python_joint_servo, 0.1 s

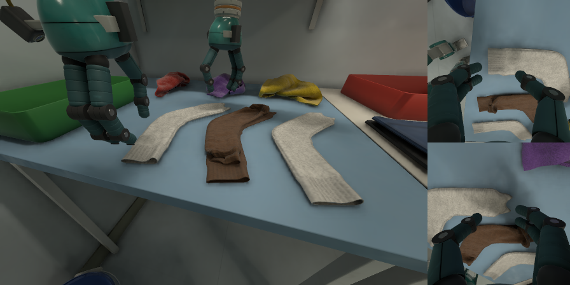R joints 97 58 -70 83 -89 85 -57, 575 -198 70, -1 6 -100, 23 -97 -6, 56, tips 0 -37 145, 12 36 147, -12 36 147. L joints 98 42 -68 115 -101 93 70, 414 20 73, 7 -3 -100, 92 -38 8, 56, tips 0 37 146, 12 -36 146, -12 -36 147. Torso joints 409. Base. Head -20 35. Camera 182 -30 174, 77 -28 -58, -34 -94 0
right.servo_j([1.697, 1.021, -1.214, 1.456, -1.547, 1.492, -0.995])
right.gripper.move(0.056)
right.move_thumb(0.000, -0.037, 0.145)
right.move_index(0.012, 0.036, 0.147)
right.move_middle(-0.012, 0.036, 0.147)
left.servo_j([1.706, 0.732, -1.179, 2.009, -1.755, 1.617, 1.230])
left.gripper.move(0.056)
left.move_thumb(0.000, 0.037, 0.146)
left.move_index(0.012, -0.036, 0.146)
left.move_middle(-0.012, -0.036, 0.147)
torso.move(0.409)
base.move(0.000, 0.000, 0.000)
head.move(-0.349, 0.619)

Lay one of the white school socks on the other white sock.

right.servo_j([1.696, 1.019, -1.215, 1.459, -1.548, 1.490, -0.991])
right.gripper.move(0.049)
right.move_thumb(0.000, -0.032, 0.145)
right.move_index(0.012, 0.031, 0.147)
right.move_middle(-0.012, 0.031, 0.147)
left.servo_j([1.705, 0.730, -1.180, 2.005, -1.757, 1.616, 1.228])
left.gripper.move(0.049)
left.move_thumb(0.000, 0.032, 0.146)
left.move_index(0.012, -0.031, 0.146)
left.move_middle(-0.012, -0.031, 0.147)
